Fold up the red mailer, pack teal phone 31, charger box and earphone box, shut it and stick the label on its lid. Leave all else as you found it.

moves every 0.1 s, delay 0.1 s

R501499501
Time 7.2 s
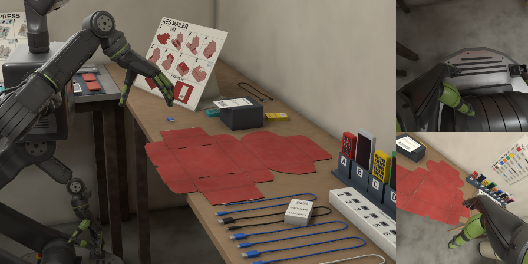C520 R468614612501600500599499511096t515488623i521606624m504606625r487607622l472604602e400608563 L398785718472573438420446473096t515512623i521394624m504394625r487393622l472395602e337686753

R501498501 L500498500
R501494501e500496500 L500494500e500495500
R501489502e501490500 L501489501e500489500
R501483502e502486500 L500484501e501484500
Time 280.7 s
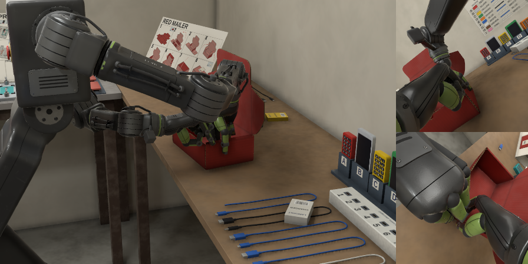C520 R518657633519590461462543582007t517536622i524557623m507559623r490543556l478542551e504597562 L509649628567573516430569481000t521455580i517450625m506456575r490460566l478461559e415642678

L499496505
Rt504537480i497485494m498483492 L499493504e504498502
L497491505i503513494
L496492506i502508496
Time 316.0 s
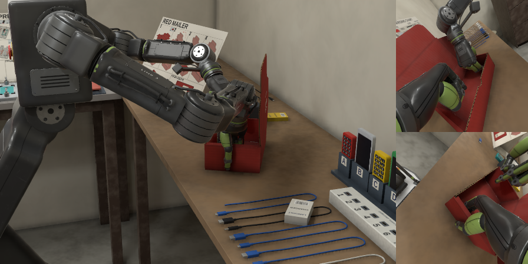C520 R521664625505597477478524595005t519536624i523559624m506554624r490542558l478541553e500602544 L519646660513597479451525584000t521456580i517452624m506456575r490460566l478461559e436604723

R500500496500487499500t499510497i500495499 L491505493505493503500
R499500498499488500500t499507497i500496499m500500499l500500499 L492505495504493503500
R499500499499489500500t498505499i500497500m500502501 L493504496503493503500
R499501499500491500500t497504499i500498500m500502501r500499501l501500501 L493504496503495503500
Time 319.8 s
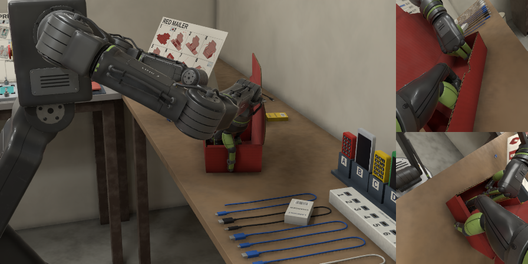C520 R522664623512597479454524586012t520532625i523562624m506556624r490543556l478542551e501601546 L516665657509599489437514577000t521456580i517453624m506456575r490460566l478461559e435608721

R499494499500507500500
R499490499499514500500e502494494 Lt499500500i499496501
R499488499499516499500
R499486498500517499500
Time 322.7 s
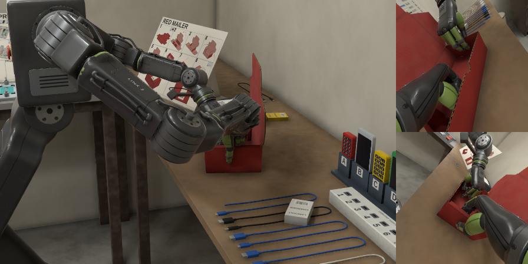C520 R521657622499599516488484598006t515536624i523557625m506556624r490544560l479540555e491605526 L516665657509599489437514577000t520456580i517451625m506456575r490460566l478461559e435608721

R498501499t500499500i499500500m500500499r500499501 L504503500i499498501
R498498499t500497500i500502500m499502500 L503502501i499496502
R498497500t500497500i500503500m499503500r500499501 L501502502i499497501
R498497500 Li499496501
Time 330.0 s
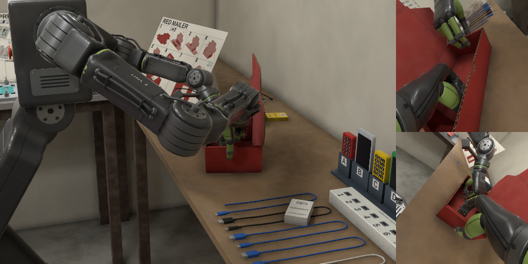C520 R521653622499600509488491599031t515524625i524569625m507570626r490540566l479538558e493602526 L520665657509599489437514577000t521456580i519463619m506456575r490460566l478461559e438608719

R498470496500501500500t500489500i500511500m500511500 L500466500i499495503e504484509
R497479490499502500500t500478500i500522500m500522500 L499464499i499493504
R497489485499503500500t501469499i500531499m500531500 L495468505501501500500i499494503
R499491481499504500500t501475498i500524498m500524499 L489474517502502499500i499496501
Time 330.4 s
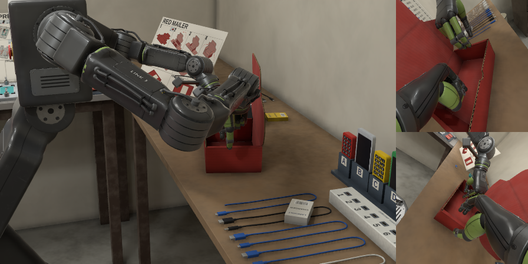C520 R520643620500600509490491599054t515513625i524582626m507582626r490540566l479539560e494598524 L519654658509599489437514577000t521456580i518457623m506456575r490460566l478461559e439603722

R500492478499504500500 L481478529504503498500i499497501
R501493477499504501500t500496499 L475480537506504498500
R503495477499504501500 L472482542506504497500
R506496475499505500500 L470485545506505497500
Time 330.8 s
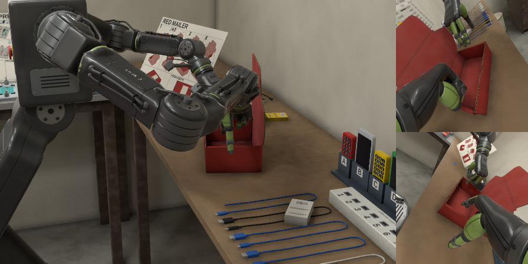C520 R521640611500600507496493600096t515488623i524603625m507606625r490540566l479539560e491595516 L512644669511599495441510580000t521456580i517453624m506456575r490460566l478461559e431596730

R508497474499505500500 L469488546507505498500
R511499474499505500500e492490485 L470489545507505498500
R513501474499506500500 L471489545507505498500
R514501473499506500500 L470490546507505498500
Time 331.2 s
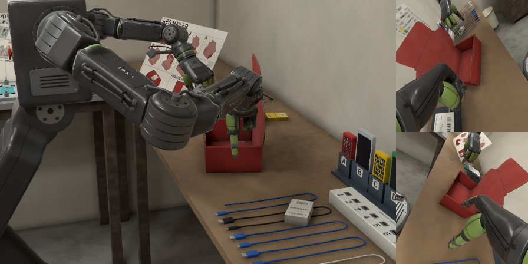C520 R525639600500600506503494600096t515488623i524602625m507606625r490540566l479539560e487591509 L500638688515599504447505584000t521456580i517453624m506456575r490460566l478461559e414588739

R514502474499506500500 L470492546507505497500
R515503475499505500500 L470494546507506497500
R516505475499505500500 L471498545507505498500
R516505475498506500500 L472503543506505498500
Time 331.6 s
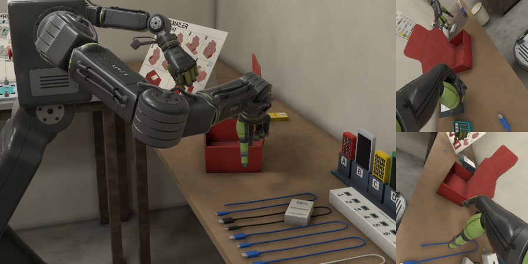C520 R530640590500600505511495599096t515488623i524602625m507606625r490540566l479539560e483589504 L489635706520597512453499588000t521456580i517453624m506456575r490460566l478461559e397579743

R517505476499506500500 L479505532505504498500
R518504477499505500500 L490503515
R519504477499505500500 L497500503
R519504477499505500500
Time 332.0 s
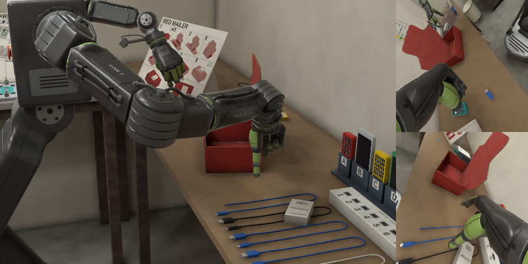C520 R538643580500600503519496598096t515488623i524602625m507606625r490540566l479539560e481588502 L479636722524595518458493591000t521456580i517453624m506456575r490460566l478461559e388573743

R518503477499505500500
R518502477499505500500
R520501478499504500500
R521500479499504500500
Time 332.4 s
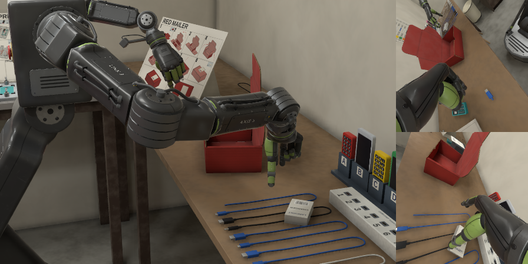C520 R547644568500600502527498596096t515488623i524602625m507606625r490540566l479539560e481588502 L479636722524595518458493591000t521456580i517453624m506456575r490460566l478461559e388573743

R521500480499504500500e507498506
R521500480499503499500
R516499484499502499500
R507499492
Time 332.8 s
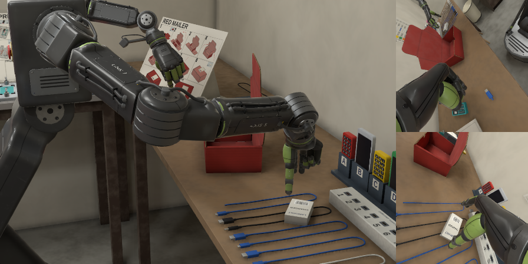C520 R557645560500600501532499595096t515488623i524602625m507606625r490540566l479539560e484588505 L479636722524595518458493591000t521456580i517453624m506456575r490460566l478461559e388573743

hold
hold
hold
Lt499499507i499491503m500500504
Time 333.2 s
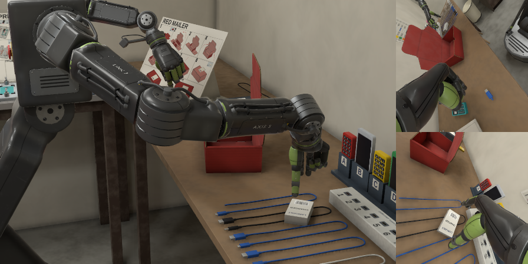C520 R559645558500600500533499594096t515488623i524602625m507606625r490540566l479539560e485588505 L479636722524595518458493591000t521456580i517453624m506456575r490460566l478461559e388573743

Lt498507527i499476504m499497521
Lt495530542i501456503m499475542
Lt495553534i504456500m500451543
Lt496547516i505468497m500443527l501500500
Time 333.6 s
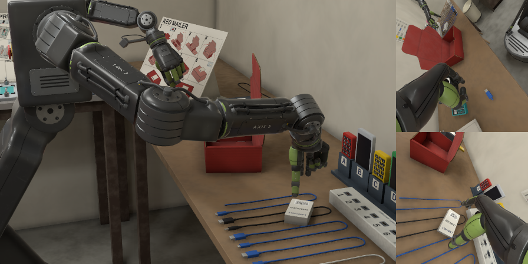C520 R559645558500600500533500594096t515488623i524602625m507606625r490540566l479539560e485588505 L479636722524595518458493591006t519463608i516431629m505452599r490460566l478461559e388573743

Lt499528501i503481496m501465508
Lt500511497i504490497m501482500
hold
hold
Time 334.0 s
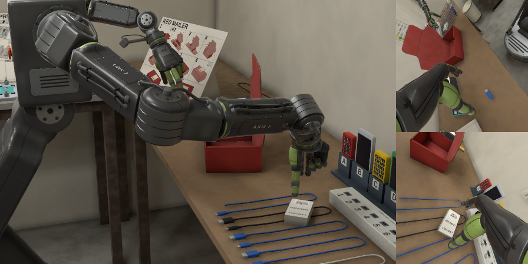C520 R559645558500600500533500594096t515488623i524602625m507606625r490540566l479539560e485588505 L479636722524595518458493591096t516511623i522397625m506396625r490460566l479461559e388573743

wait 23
Li500497499
hold
hold
hold
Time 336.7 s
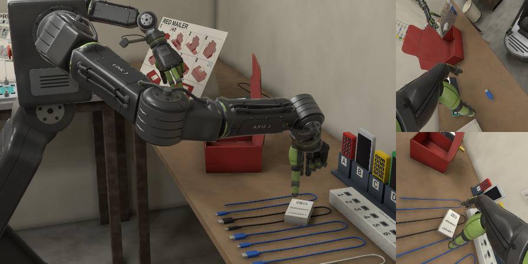C520 R559645558500600500533500594096t515488623i524602625m507606625r490540566l479539560e485588505 L479636722524595518458493591096t516512623i524395625m506394625r490460566l479461559e388573743

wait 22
R499500500
R499509501
R499520503i500503499
R499525504
R499525504
